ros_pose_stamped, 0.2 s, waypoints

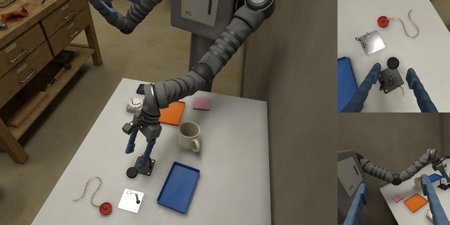R 319 -229 381, 6 100 -7, 99 -7 -9, 124. L 729 144 86, 39 -10 -91, -26 -96 0, 62. Camera 1052 516 806, -56 -40 -72, -58 81 0
right_pose: {position: {x: 0.3187, y: -0.2294, z: 0.3813}, orientation: {x: -0.556, y: -0.476, z: -0.474, w: 0.490}}
right_gripper: {position: 0.1240}
left_pose: {position: {x: 0.7295, y: 0.1437, z: 0.0863}, orientation: {x: 0.970, y: -0.130, z: 0.205, w: 0.027}}
left_gripper: {position: 0.0619}

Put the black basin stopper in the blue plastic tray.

right_pose: {position: {x: 0.3188, y: -0.2294, z: 0.3813}, orientation: {x: -0.556, y: -0.476, z: -0.474, w: 0.490}}
left_pose: {position: {x: 0.7323, y: 0.1433, z: 0.0792}, orientation: {x: 0.970, y: -0.130, z: 0.206, w: 0.026}}
